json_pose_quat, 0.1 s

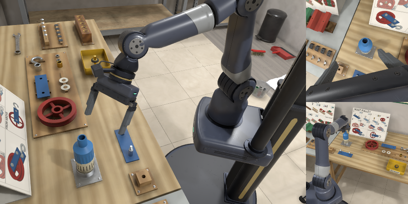R 462 364 1011, 19 50 -85, 93 -36 0, 110. Base. Camera 292 831 1543, 7 -74 -67, -98 -19 10
{"arm": {"position": [0.462, 0.364, 1.011], "rotation": [0.158, -0.792, -0.544, -0.227], "gripper": 0.110}, "base": [0.000, 0.000, 0.000]}

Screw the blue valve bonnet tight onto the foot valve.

{"arm": {"position": [0.454, 0.358, 1.014], "rotation": [0.173, -0.790, -0.528, -0.259]}}
